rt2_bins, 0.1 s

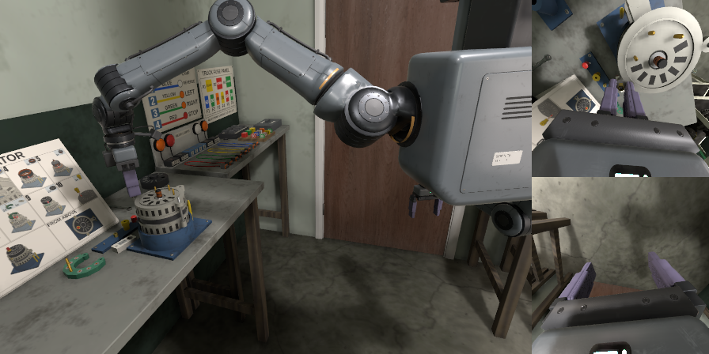R 480 -203 645, 0 0 -100, 0 100 0, 94. L 174 803 987, 1 0 -100, -89 -46 -1, 16. Base. Camera -547 474 1288, 92 -3 -38, -6 -100 -7

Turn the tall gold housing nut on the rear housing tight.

0 128 128 128 128 128 128 0 128 128 128 128 128 169 211 128 128 128
